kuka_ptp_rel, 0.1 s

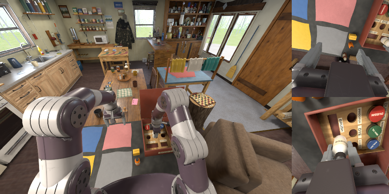R joints -8 39 4 115 -1 22 -80, 425 -137 185, 0 -1 -100, 100 0 0, 37. L joints -9 17 5 105 0 53 9, 433 132 357, 0 0 -100, 0 -100 0, 94. Torso joints 808. Base. Camera 28 -11 895, 77 -10 -63, -13 -99 0

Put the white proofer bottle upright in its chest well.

R: PTP_REL {A1 -0.84, A2 3.05, A3 -0.63, A4 -3.44, A5 0.02, A6 1.02, A7 0.82}
R: GRIP(33.3)
L: PTP_REL {A1 -0.02, A2 0.02, A3 0.04, A4 0.03, A5 -0.01, A6 -0.08, A7 0.02}
